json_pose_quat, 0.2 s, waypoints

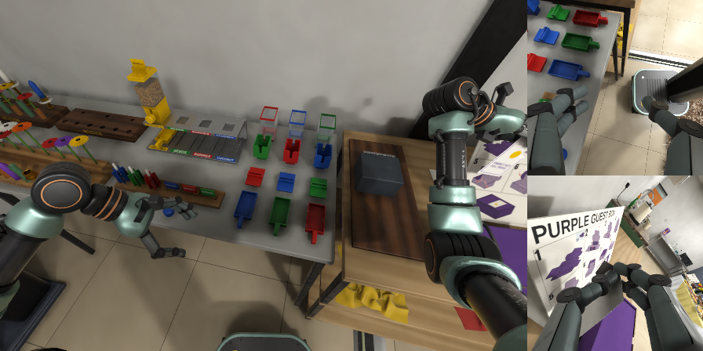R 531 -592 1071, -11 -93 -35, -68 -19 71, 0, tips 0 -5 144, 12 6 147, -12 3 145. L 358 188 931, 6 -59 -80, -100 0 -7, 71, tips 0 45 145, 12 -44 147, -12 -43 147. Base. Head 1 50. Camera 132 3 1408, 64 1 -77, 2 -100 0
{"right": {"position": [0.531, -0.592, 1.071], "rotation": [0.544, 0.753, -0.330, 0.169], "gripper": 0.000, "thumb": [0.000, -0.005, 0.144], "index": [0.012, 0.006, 0.147], "middle": [-0.012, 0.003, 0.145]}, "left": {"position": [0.358, 0.188, 0.931], "rotation": [0.197, 0.663, -0.680, 0.244], "gripper": 0.071, "thumb": [0.000, 0.045, 0.145], "index": [0.012, -0.044, 0.147], "middle": [-0.012, -0.043, 0.147]}, "base": [0.000, 0.000, 0.000], "head": [0.017, 0.871]}

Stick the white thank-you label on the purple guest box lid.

{"right": {"position": [0.531, -0.595, 1.069], "rotation": [0.541, 0.755, -0.332, 0.165], "thumb": [0.000, -0.001, 0.143], "index": [0.012, 0.000, 0.144], "middle": [-0.012, 0.000, 0.144]}, "left": {"position": [0.358, 0.185, 0.932], "rotation": [0.195, 0.664, -0.679, 0.246]}, "base": [-0.016, -0.055, -0.014], "head": [0.013, 0.871]}
